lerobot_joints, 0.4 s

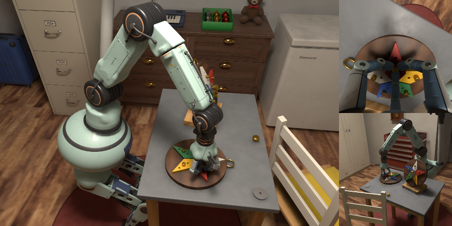R joints 31 18 113 8 40 153, 361 -226 41, 0 0 -100, -99 16 0, 9, tips 0 -12 131, 11 6 131, -11 6 131. Torso joints 162. Base. Camera 289 -855 828, -6 77 -64, 100 7 0
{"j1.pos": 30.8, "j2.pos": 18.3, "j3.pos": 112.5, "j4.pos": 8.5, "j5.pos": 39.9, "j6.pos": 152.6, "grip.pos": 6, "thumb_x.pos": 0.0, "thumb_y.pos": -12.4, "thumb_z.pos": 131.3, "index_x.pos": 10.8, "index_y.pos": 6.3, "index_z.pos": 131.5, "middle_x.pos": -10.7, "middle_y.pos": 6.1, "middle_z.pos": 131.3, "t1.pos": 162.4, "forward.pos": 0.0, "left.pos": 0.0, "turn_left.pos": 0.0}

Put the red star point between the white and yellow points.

{"j1.pos": 30.6, "j2.pos": 19.5, "j3.pos": 112.9, "j4.pos": 8.8, "j5.pos": 38.2, "j6.pos": 152.4, "grip.pos": 0, "thumb_x.pos": 0.0, "thumb_y.pos": -7.1, "thumb_z.pos": 128.1, "index_x.pos": 4.9, "index_y.pos": 1.7, "index_z.pos": 126.9, "middle_x.pos": -4.7, "middle_y.pos": 2.6, "middle_z.pos": 127.3, "t1.pos": 162.4, "forward.pos": 0.0, "left.pos": 0.0, "turn_left.pos": 0.0}
